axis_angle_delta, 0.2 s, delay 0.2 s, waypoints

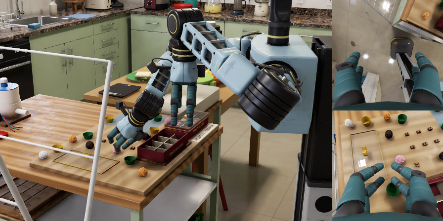R 538 -28 85, 51 -37 -77, -58 -82 1, 15, tips 18 -16 131, 19 15 131, -19 15 131, -19 -15 131. L 302 280 313, 0 0 -100, 0 -100 0, 112, tips 19 66 131, 19 -66 131, -19 -66 131, -19 66 131. Base. Camera 223 1393 708, 10 -94 -33, -99 -11 0

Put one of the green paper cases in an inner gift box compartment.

right position: -1.6 1.3 -1.9; rotation: 0.55 0.66 0.51 1.0; gripper: 0.9; thumb: 0.0 0.2 -0.1; index: 0.0 -0.6 -0.2; middle: 0.0 -0.5 -0.2; ring: 0.0 0.6 -0.2
left position: 0.0 0.0 0.0; rotation: 0.52 -0.85 0.00 0.1
base: 0.0 0.0 0.1
